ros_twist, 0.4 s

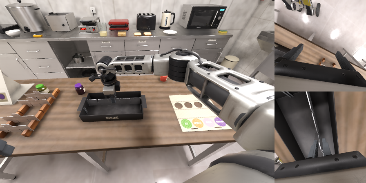R 515 -36 911, 1 0 -100, 96 -29 1, 15. L 300 301 1059, 0 0 -100, 0 100 0, 110. Base. Head -20 44. Camera 117 -28 1335, 67 -25 -70, -34 -94 0

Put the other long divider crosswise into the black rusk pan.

right_twist: {linear: {x: -0.001, y: -0.002, z: 0.052}, angular: {x: 0.00, y: 0.00, z: 0.00}}
right_gripper: {position: 0.020}
left_twist: {linear: {x: 0.000, y: 0.000, z: 0.000}, angular: {x: 0.00, y: 0.00, z: 0.00}}
left_gripper: {position: 0.110}
cmd_vel: {linear: {x: 0.000, y: 0.000}, angular: {z: 0.000}}
head: {pan: 0.00, tilt: 0.00}
